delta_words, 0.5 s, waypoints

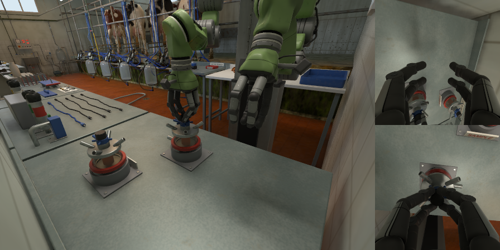R -20 226 537, 1 100 1, -84 0 53, 2, tips 18 -12 146, 18 6 144, -18 9 146, -18 -8 147. L 128 167 360, -25 91 -32, -57 -41 -71, 46, tips 19 31 147, 18 -30 147, -18 -31 146, -18 31 146. Base. Camera 383, -2 44 90, 100 4 0

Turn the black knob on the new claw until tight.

R up 1 tipaway 0 open 6t500497500i500503500m500503500r500497500 L right 1 tipaway 0 open 1i500500500m500500500r500500500 B500500500
